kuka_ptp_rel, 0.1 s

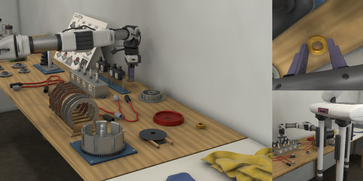R joints -2 92 -99 48 97 -85 53, 860 298 41, 1 0 -100, 6 100 0, 36. Torso joints 652. Base. Camera 418 -1586 648, 23 92 -33, 97 -24 1

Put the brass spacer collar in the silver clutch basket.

PTP_REL {A1 4.37, A2 0.94, A3 0.16, A4 4.37, A5 0.62, A6 0.19, A7 -2.57}
GRIP(27.5)
SET_torso({t1 2.1})
